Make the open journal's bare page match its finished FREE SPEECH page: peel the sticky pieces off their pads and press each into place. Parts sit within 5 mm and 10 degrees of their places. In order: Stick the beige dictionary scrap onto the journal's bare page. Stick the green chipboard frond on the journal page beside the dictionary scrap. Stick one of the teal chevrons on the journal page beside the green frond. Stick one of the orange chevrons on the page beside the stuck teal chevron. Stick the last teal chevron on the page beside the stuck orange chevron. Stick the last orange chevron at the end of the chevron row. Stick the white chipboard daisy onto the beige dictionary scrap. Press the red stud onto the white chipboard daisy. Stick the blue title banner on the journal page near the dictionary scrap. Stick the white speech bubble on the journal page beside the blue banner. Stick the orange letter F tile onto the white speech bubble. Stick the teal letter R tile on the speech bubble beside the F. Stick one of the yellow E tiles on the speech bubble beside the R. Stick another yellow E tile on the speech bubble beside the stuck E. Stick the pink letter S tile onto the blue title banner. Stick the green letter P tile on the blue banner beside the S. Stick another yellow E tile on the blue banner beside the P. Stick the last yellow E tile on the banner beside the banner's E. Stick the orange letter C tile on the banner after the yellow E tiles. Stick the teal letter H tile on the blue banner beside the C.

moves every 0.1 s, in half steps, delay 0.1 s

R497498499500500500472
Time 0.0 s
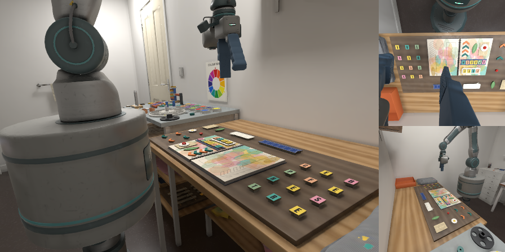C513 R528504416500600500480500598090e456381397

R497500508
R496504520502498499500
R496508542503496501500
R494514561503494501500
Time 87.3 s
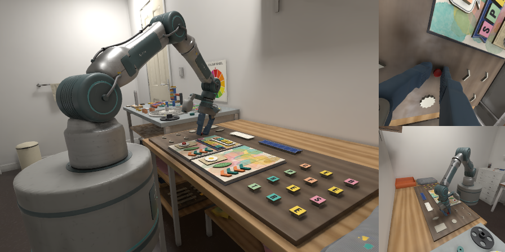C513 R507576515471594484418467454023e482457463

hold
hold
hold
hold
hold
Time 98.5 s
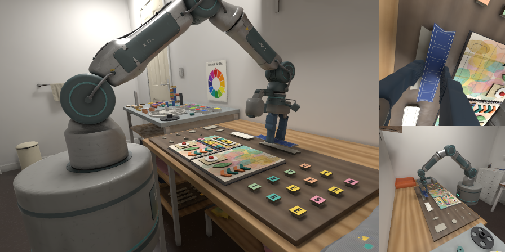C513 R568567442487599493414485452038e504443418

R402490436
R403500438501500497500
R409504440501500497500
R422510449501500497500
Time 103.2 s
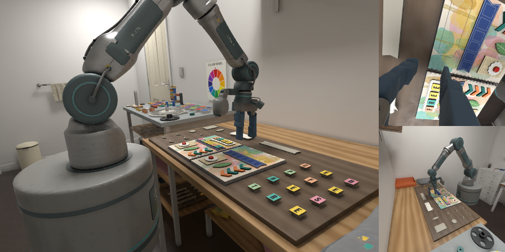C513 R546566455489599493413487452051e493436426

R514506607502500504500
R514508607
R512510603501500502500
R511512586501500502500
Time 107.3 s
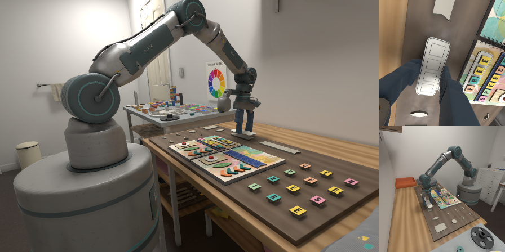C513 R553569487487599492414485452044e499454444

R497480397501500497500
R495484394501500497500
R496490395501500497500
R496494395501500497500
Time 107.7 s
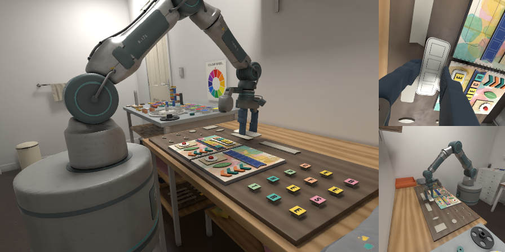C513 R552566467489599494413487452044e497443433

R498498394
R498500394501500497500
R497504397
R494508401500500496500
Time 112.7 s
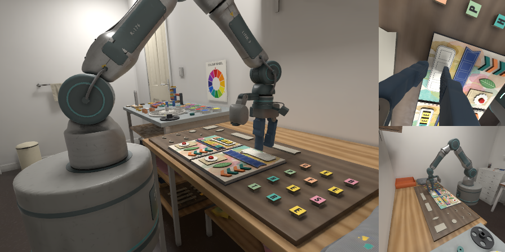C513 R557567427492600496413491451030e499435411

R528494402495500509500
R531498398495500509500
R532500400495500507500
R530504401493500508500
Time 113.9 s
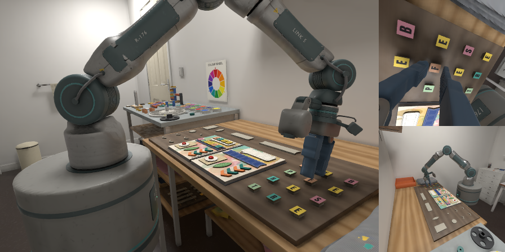C513 R572570378476596487417473452030e514448389

R498498501500500500500
hold
hold
R496506502498502501500
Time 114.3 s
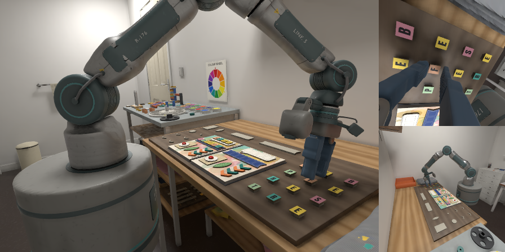C513 R573571378476596487417473452030e514449389

R496514500
R496520500499502503500
R498516501
R501510502
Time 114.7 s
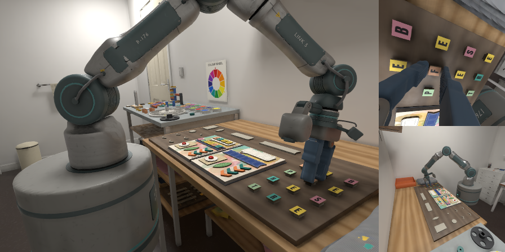C513 R572574378474596486416471453030e516451389

hold
hold
R498498501499500498490
hold
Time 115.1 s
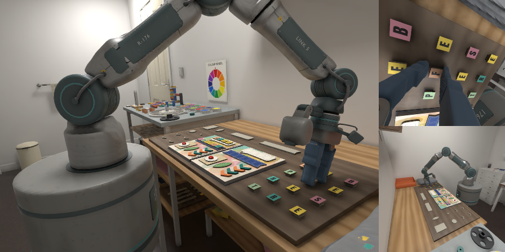C513 R573575378474596486416471453030e516452389

hold
hold
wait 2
R499496503
R502492504
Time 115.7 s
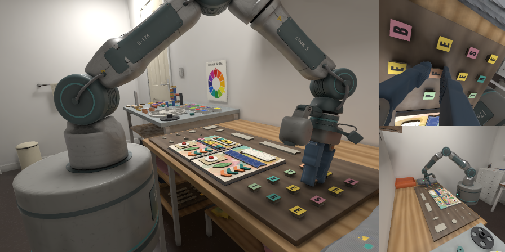C513 R573575378475596486416471453024e516452389

R501486506
R496478511
R488470526501500497500
R479464544503500496500
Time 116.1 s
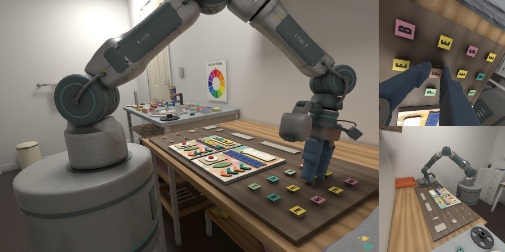C513 R572572380476596486416472453024e514449391

R470466566503500496500
R462472583503500496500
R460478591503500496500
R456484593503500496500
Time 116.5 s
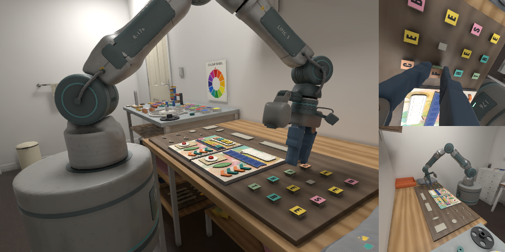C513 R567567393478597487415475453024e509443396

R456488593503500496500
R456492593503500496500
R459496593505500496500
R459500593
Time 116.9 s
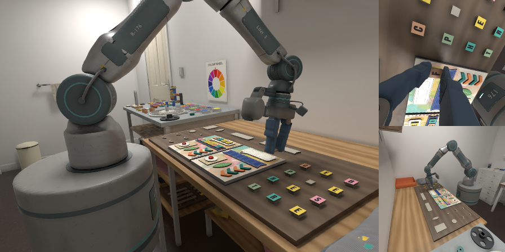C513 R558565412481598488415478453024e503437405

R460504591504500498500
R460506586503500496500
R464510573505500496500
R472510556
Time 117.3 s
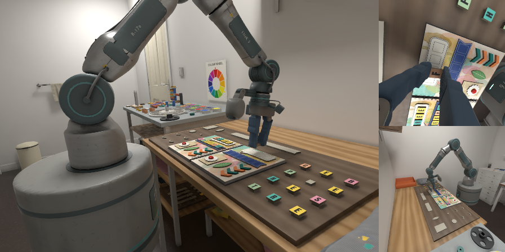C513 R551566431484598490414481452024e498435414

R482510536504500498500
R490506520
R495502509
hold
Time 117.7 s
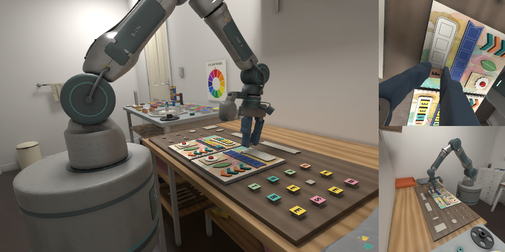C513 R548568438485599491414483452024e497435418

hold
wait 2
R498508496
R500518496502500499500
R500520496
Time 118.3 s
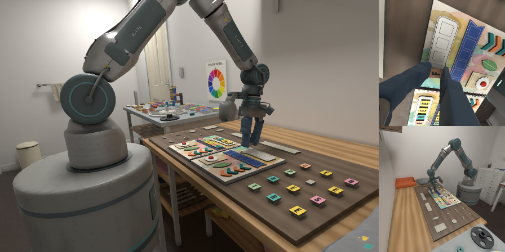C513 R548570438485599492414483452024e498437419

R499514498
R497510499
R497504499499500498510
R499500498499500498504
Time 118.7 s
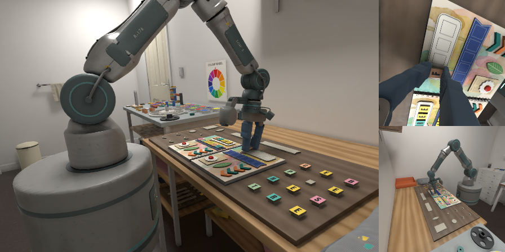C513 R548573438485599492414484452024e499438419

hold
hold
hold
hold
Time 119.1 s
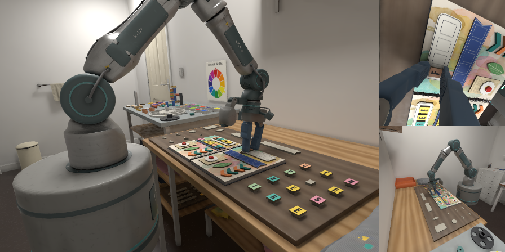C513 R548573438486599492414484452028e499438419

R497490499
R500482500
R510482506
R522490514
R519504511
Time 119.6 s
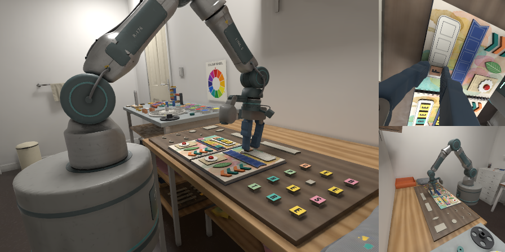C513 R549570439486599492414484452028e499438419

R507514505
R497518499
R497520499
R497522499
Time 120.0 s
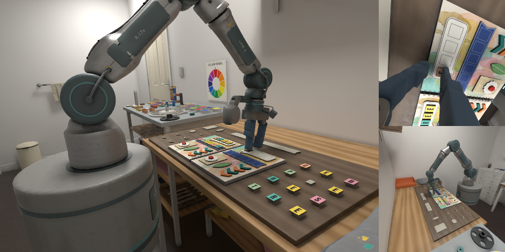C513 R551572440486599492414484452028e500439420

hold
hold
R497492499
R497468495500500500503
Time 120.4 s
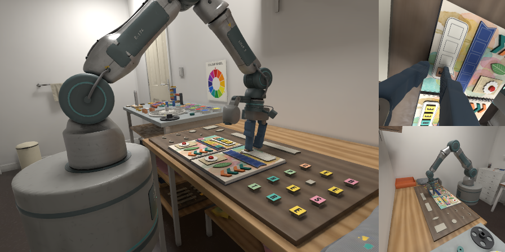C513 R551572440486599492414484452028e500439420

R495456476
R491460453500500500500
R488476426499500503500
R489486405
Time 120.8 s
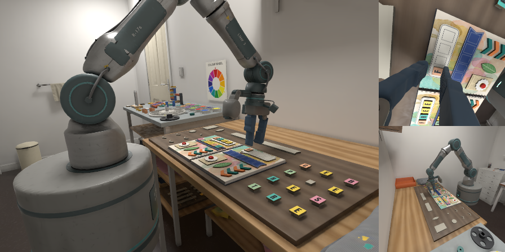C513 R551566436486599492414484452031e497435417

R488492393497500504500
R487494391497500504500
R487498391495500504500
R487500391495500504500
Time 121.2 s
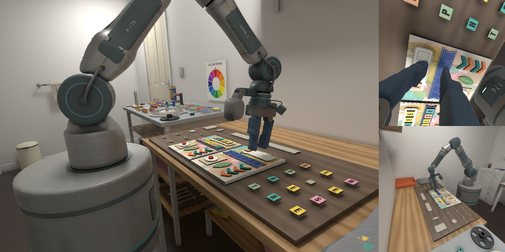C513 R548564415483598491414481452031e496431406

R487504391495500504500
R488504393497500504500
R487506391497500504500
R485506392497500504500
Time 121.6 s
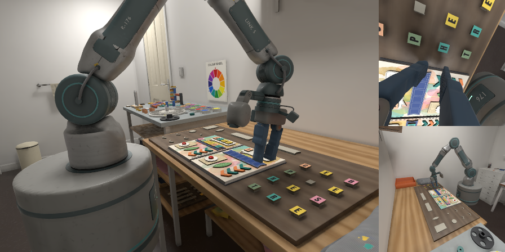C513 R546565393480598490415478452031e496430396

R487510395495500504500
R489512399
R489514414495500503500
R492512433495500503500
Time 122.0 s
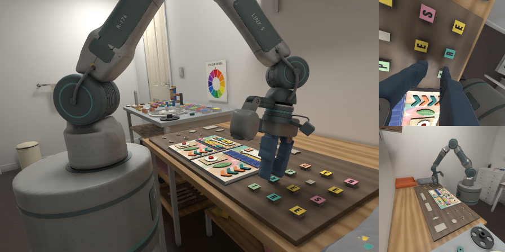C513 R543568372478597489416475453031e498432385

R495510458
R497506475
R497502490498498501500
hold
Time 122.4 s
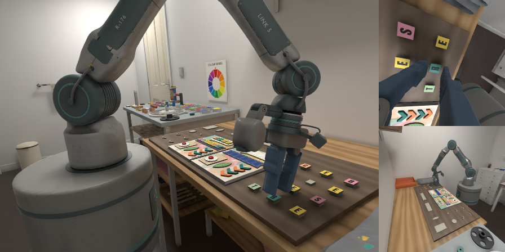C513 R542570361476596487416473453031e499433380

R498498501
hold
hold
R496508502498502501500
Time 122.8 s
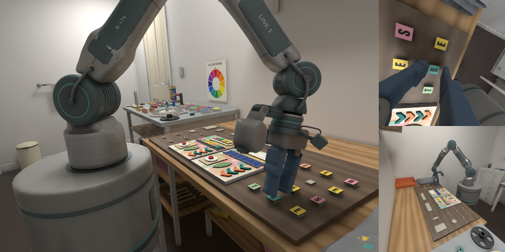C513 R542570360476596486416472453031e499434380

R495518503
R495522504
R496516502
R499508503
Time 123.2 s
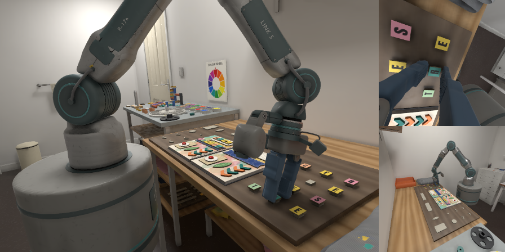C513 R542574361475596486416471454031e501436380

R501502502500500500500
hold
hold
R496498502500500500489
hold
